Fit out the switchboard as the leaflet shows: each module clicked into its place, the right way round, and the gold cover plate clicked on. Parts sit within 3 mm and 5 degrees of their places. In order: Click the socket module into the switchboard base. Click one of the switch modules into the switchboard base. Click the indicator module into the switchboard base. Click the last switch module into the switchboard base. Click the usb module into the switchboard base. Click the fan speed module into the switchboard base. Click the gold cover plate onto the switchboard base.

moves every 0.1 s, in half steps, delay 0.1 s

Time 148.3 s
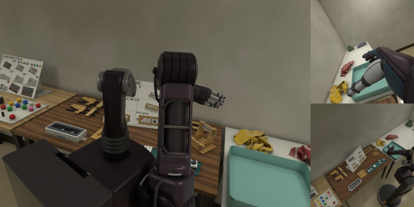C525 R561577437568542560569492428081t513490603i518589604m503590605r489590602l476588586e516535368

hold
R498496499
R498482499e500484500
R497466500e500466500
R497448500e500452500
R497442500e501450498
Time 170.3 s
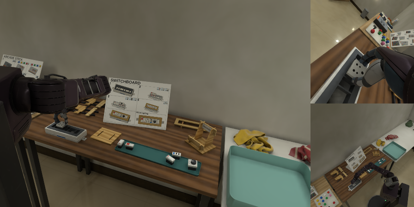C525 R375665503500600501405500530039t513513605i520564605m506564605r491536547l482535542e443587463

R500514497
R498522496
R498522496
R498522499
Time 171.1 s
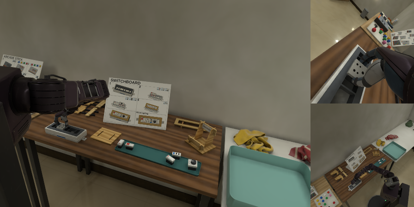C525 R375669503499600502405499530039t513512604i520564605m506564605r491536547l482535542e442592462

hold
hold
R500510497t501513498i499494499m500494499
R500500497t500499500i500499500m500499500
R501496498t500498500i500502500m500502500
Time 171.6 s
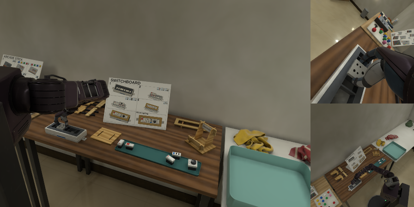C525 R375669503500600502405499530040t513511604i520564605m506564605r491536547l482535542e442592462

R501494498t500496500i500504500m500504500e502488504
R501494496t500492500i500511500m500511500r500500501l500500501
R498490496t500494500i500511500m500511500r501497503l500498504
R498480496i500506500m500506500r500498505l500499503
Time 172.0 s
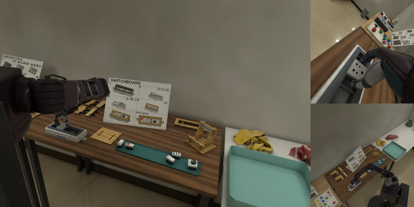C525 R375668503500600501405500530055t513505604i520572605m506572605r491536548l482535543e442590463

R501468498500502500500i500501500r500499503l501499505
R522456494500512500500t500501500i500499500r500500502
R547454486500524500500r500500502l501499503
R576464478498536499500e570434488
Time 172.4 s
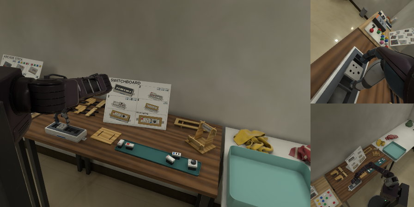C525 R378662503500600501406500534059t513504604i520575605m506575605r492534552l482533548e445585463

R589480470497544500500r500500502l500500501e590478469
R601492467497552500500t500498500i500501500m500501500r500500502l500500501e613522443
R611496467500558500500
R621496468501562498500r500500501
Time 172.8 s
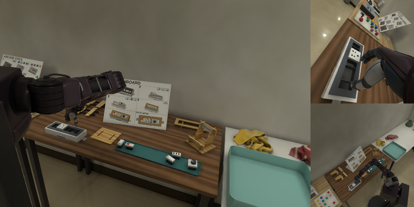C525 R395659498500600500420500560060t513503604i520575605m506576605r492534554l482533550e461579458

R625498466500564500500i500501500r500500501
R628498465500564500500
R627500464500564500500
R628500465500564500500
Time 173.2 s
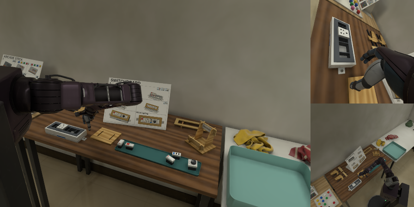C525 R419658492500600500451500587062t513502604i520576605m506576605r492533555l482533550e481585442

R627500464500564500500
R625500466500564500500e547480430
R625502466500564500500e540474435
R619506468500560500500
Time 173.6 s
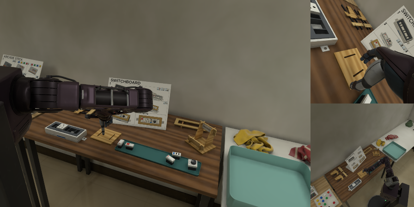C525 R444658485500600500491500600062t513502604i520576605m506576605r492534555l482533550e492583427

R606510471498554499500
R584516477498542499500
R552520485498528499500
R526520492
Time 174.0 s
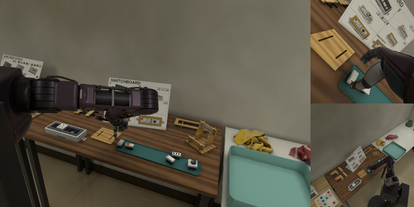C525 R461660481500600500521500598062t513502604i520576605m506576605r492534555l482533550e497579417

R507512498501506498500
hold
R496500499500500500500
hold
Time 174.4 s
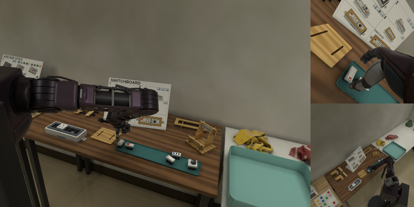C525 R465663480500600500528500596062t513502604i520576605m506576605r492534555l482533550e497580417

hold
R500514500t500501500i500499500
R502528501t500506500i500497500m500497500r500500499
R500540500t500502500i500499500m500499500r500501500
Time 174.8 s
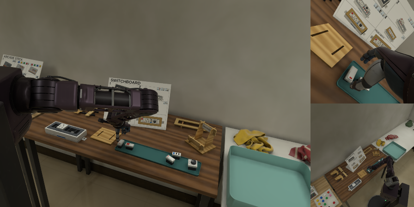C525 R465663480500600500527500596061t513502604i520576605m506576605r492534555l482533550e497580417

R499540502
R497534500
R498526499
Rr500499500
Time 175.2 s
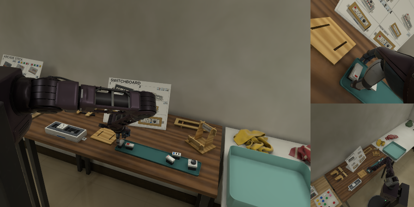C525 R465671480500600500527500596058t513505604i520575605m506575605r492534555l482533550e495584419

R498504499
hold
Rt500505500i500495500m500495500
R498500499
Rt500505500i500495500m500495500
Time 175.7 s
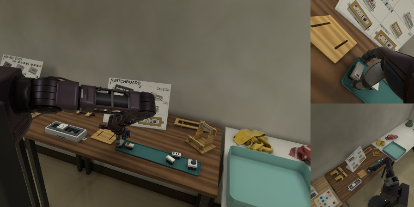C525 R465672480500600500527500596053t513507604i520572605m506572605r492533555l482533550e495585420

R498502499t499505500i500495500m500495500
Rt499504500i500495500m500495500
Rt500504500i500495500m500495500
Rt500499500i500495500m499500500
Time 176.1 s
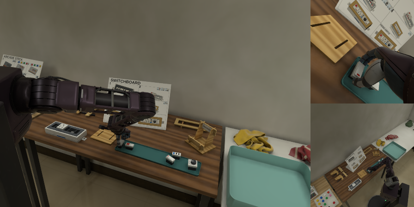C525 R465673480500600500527500596043t512511605i520567605m506567605r492533555l482533550e495585420

Rt500505500i500498500m500498500
Rt501516498i499495500m500494499r500500498l500500498
Rt502525495i499491498m500489497
Rt502524495i499489498r500500497l501500498
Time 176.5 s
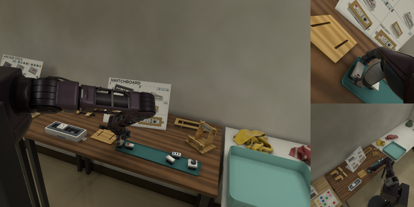C525 R465673480500600500527500596041t512513605i520566606m505566605r492533554l482533549e495585420

Rt502525494i499486497m499486496l501501498
Rr500500498
R497498500r500500498l500500498
Ri499487498m500487497r500500498l500500498
hold
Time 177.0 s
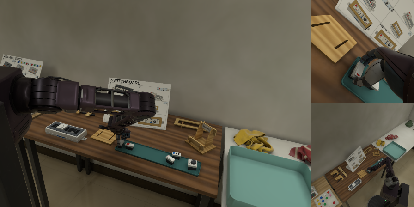C525 R465673480500600500527500596039t513513605i520565605m505565605r492533551l483533546e495585420

Rr500500498l500500498
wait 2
R498486499r500501499l500501499
R497470500
R493446502
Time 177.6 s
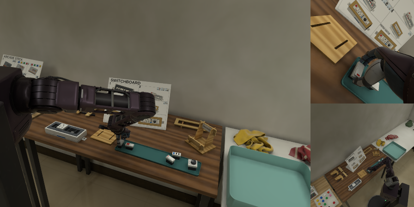C525 R465673480500600500527500596039t513513605i520565605m505565605r492533549l482533544e495585420

R478430508
R443434524501496498500r499501499l500501499
R404450542500494500500e474510553
R379468555500492500500e455524581
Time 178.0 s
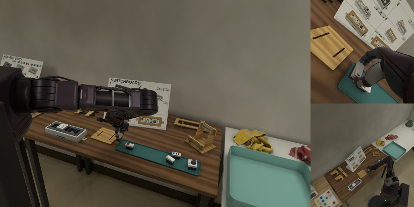C525 R462661482500600500527500596039t513513605i520565605m505565605r492534548l482535543e496581419

R372476557500492500500e443526590
R369482555500492500500e432530591
R368486549500492500500e424528588
R365490547500492500500e414530585
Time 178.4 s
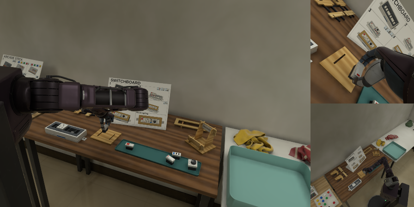C525 R441657491500600500522500597039t513513605i520565605m505565605r491535547l482535543e486586435

R364494544500494500500e405528580
R364496541500494500500e401524572
R365498540500492500500e394520565
R364498539502490501500e389518558
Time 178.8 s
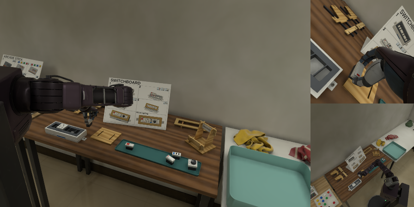C525 R413655501500600499518501598039t513513605i520565605m505565605r491535547l482535543e469591450

R363498536503492500500e385512550
R364500526502498501500e372492550
R365500514500508500500e363470546
R383500498500520500500e369462535
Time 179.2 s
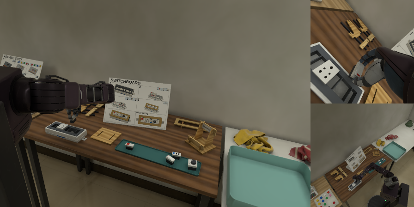C525 R388655508500600499513501599039t513513605i520565605m505565605r491535547l482535543e446593461

R404502484503528500500e380472521
R439510481503526500500e417488506
R467516487502518501500e446498501
R489514494500508500500
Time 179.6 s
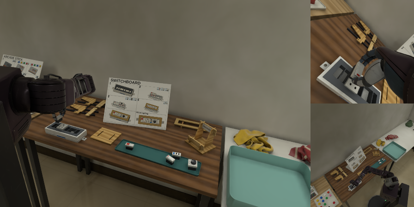C525 R370656507500600500526500597039t513513605i520565605m505565605r491535547l482535543e424588465

R497506498
hold
hold
R498502493500502500500
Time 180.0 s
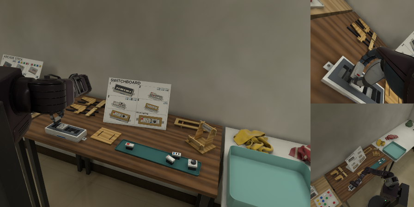C525 R368658506500600500531500595039t513513605i520565605m505565605r491535547l482535543e421588465

R499506492498504499500e492494501
R498508493e489492501
R498510496e489492501
R500512497e493500499
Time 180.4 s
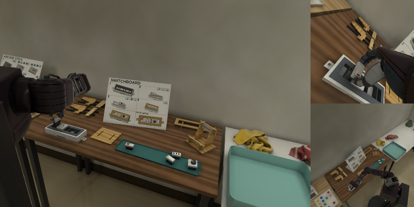C525 R368659505500600499532500595039t513513605i520565605m505565605r491535547l482535543e420587465

R500514497
R500514497
R498510499
R498506499
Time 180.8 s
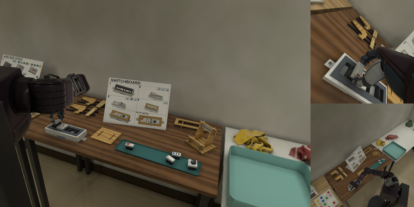C525 R368662505500600499533501595039t513513605i520565605m505565605r491535547l482535543e419588465

R498504499
hold
R500504497
R500506497
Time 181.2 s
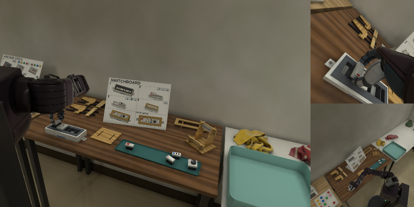C525 R368663505500600499533501595039t513513605i520565605m505565605r491535547l482535543e418589465

R500508497
hold
hold
hold
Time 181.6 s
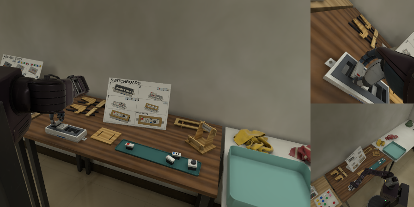C525 R368664505500600499533501595039t513513605i520565605m505565605r491535547l482535543e418590464

R497506498
R497514498
R498522499
R500522497
R500526497
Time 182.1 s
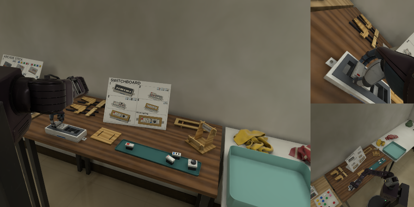C525 R368666505500600499532500595039t512513605i520565605m505565605r491535547l482535543e417591464

R500522497
R500522497
R498524499
hold
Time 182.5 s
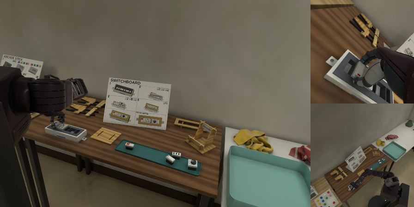C525 R368668505500600500533500595039t512513605i520565605m505565605r491535547l482535543e417593463

hold
hold
R498508496t501513498i499494499m500494499r500501500
R498502496t501500500i500499500m500499500r500500499
R500496497t500498500i500502500m500502500r500499500
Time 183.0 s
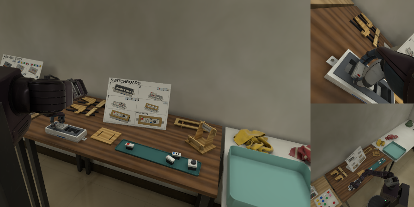C525 R368669505500600500533500595039t512513604i520564605m505565605r491535547l482535543e417593463

R500494497t500496500i500504500m500504500r500499500
R498492496t500491500i500510500m500510500r500500501l500500501
R497490498r500500505l500499503
R498482499t501496500i500505500m500505500r500499504l501498505e501484506
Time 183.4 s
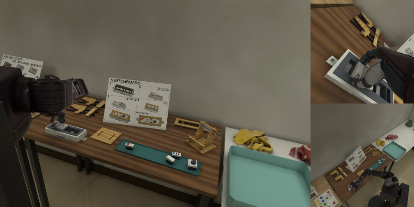C525 R368668505500600499532501595050t512508605i520570605m506570605r491534547l482535543e417593463

R503470500l500499503e508474509
R516450502500492500500m500499500r500500502l501498503
R535434507500482500500r500500502l501499502
R563424513500468500500l501499502
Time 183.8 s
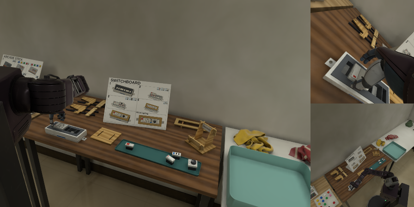C525 R368665505500600499532501595059t513503605i520575605m506575605r491534551l482533547e419588465

R588422517500456500500t500499500i500501500m500502500r500500502e623426504
R603430517500446500500l500500501e640428490
R610438512500442500500r500500502e639436474
R610448505500438500500e639444458
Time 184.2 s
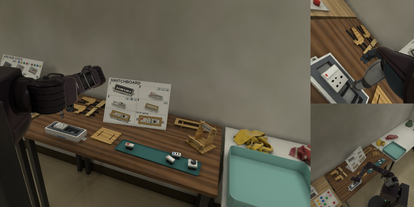C525 R380651509500600500510500599060t513503605i520576605m506576605r492534554l482532549e440576466

R611454500500436500500
R614464490498436499500
R619472484498436499500e611466429
R621488468499442502500e604490421
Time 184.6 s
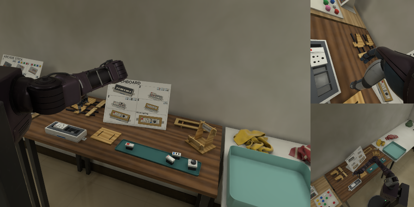C525 R405641510501600500465500594061t513503605i520576605m506577605r492534555l482532550e465566457

R622502458499450502500e597510414
R620516444500458500500e588520409
R617526434500464500500e577524410
R615534427500468500500e568524406
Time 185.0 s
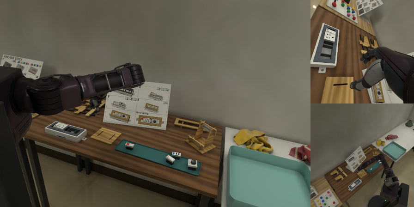C525 R425640504500600500438500579061t513503605i520576605m506577605r492534555l482532550e483566442

R610538426498470499500e556526409
R609542428498468499500e544526418
R610546431498464499500e530524435
R611550439500458500500e518522454
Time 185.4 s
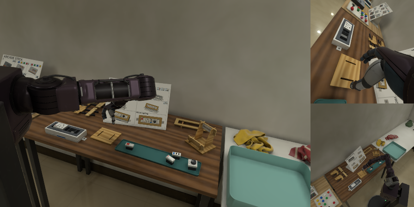C525 R449647489500600500422500562061t513503605i520576605m506577605r492534555l482532550e495571425

R607550447500452500500e508518481
R593548458500454500500e498520499
R575542469501460498500e493518512
R549538480501472498500e491520518
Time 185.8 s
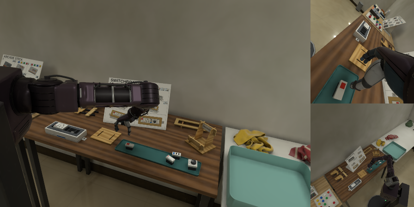C525 R470656479500600500408500539061t513503605i520576605m506577605r492534555l482532550e497574419

R527530488501482498500
R509518495
R502508497
R498500499
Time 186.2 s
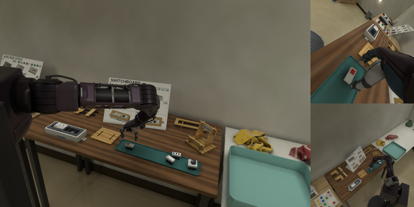C525 R477662476500600500403500525061t513503605i520576605m506577605r492534555l482532550e496577421

hold
hold
hold
R498514499t500501500
R498528499t500507500i500497500m500497500r500500499l500501500
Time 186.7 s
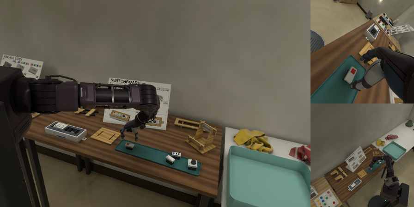C525 R477663476500600500403500525061t513503605i520576605m506577605r492534555l482532550e496577421

R498540499t500501500i500499500m500499500r500501500
R497540500500500500500t500508500i500496500m500495500r500500499
R497534500t500498500i500501500m500499500r500500501l500500501e489530507
R497524500t500504500i500495500m500495500
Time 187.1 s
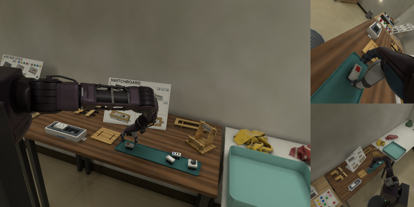C525 R477670476500600500403500525052t513508605i520573605m505573605r492534555l482533550e494581424

R500514497t500503500i500495500m500495500
R498506499m500495500
Rt500504500i500495500m500495500
Rt500504500i500495500m500495500
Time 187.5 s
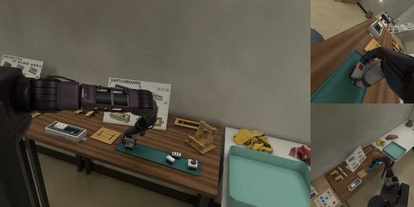C525 R477673476500600500403500525045t513511605i520568605m505568605r492534556l482533550e493584425

Rt500499500i500495500m500495500e501508496
Rt500504500i500498500m500498500
Rt501515497i499495499m500495498r500500498l501500498
Rt502525495i499492498m500492497
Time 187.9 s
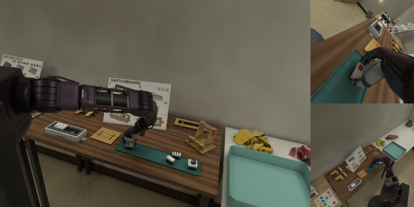C525 R477673476500600500403500525042t513511605i520565606m505565606r492534556l482533550e493585424

Rt502525494i499489498m499489497r500500497l501500498
Rt501524495i499486498m499487497l500500498
Rr500500498l500500498
R498492499t501524494i499487498r500500498l500500498
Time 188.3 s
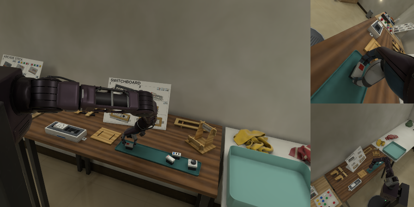C525 R477673476500600500403500525040t513513604i520565605m505565605r492534553l482533547e493585424

R498478499t502525494r500500498l500500498
R494456501500502500500
R489434501500504500500r500500498l500501498
R465428513500516500500
